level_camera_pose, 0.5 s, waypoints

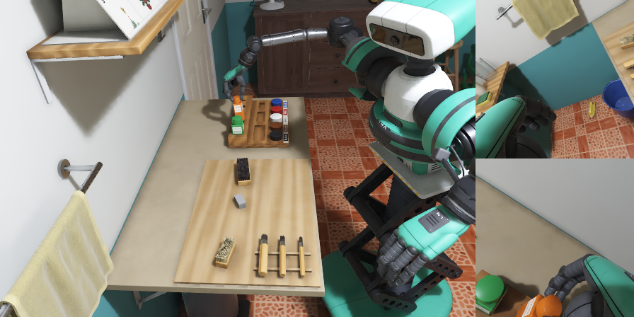R -61 696 1409, 9 98 -15, -99 11 9, 20, tips 14 27 124, 24 62 125, 6 63 125, -10 43 55, -22 42 50. L 273 594 467, 0 100 1, 97 0 24, 85, tips 15 3 125, 21 -97 125, 4 -97 125, -12 -97 122, -28 -98 106. Base. Camera 857, -5 58 81, 100 8 0
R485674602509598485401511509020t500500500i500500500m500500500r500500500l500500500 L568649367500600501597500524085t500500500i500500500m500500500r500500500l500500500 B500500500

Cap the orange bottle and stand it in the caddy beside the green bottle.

R483676603509598485401511510006t504526491i498487495m499487494 Lr500501500
